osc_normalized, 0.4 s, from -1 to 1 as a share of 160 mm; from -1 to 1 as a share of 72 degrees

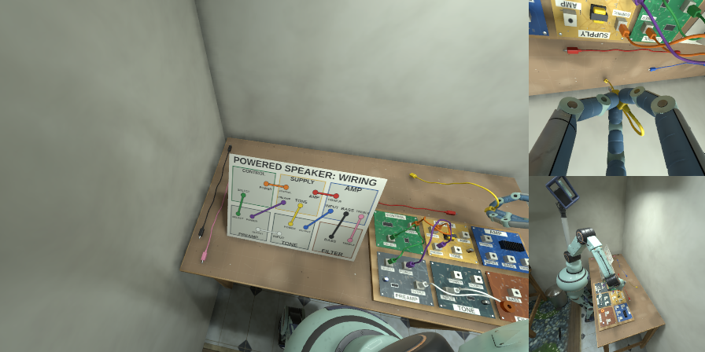R 397 -336 198, 44 40 -80, 17 84 52, 4, tips 0 -6 144, 11 4 146, -12 4 146. Base. Camera 37 224 754, 53 11 -84, 20 -98 0

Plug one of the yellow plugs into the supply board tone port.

[-0.335, -0.046, -0.339, 0.143, 0.157, 0.063, 0.94, 0.000, 0.000, 0.000, 0.000, 0.006, -0.006, 0.000, 0.000, 0.000, 0.000, 0.000, 0.000]
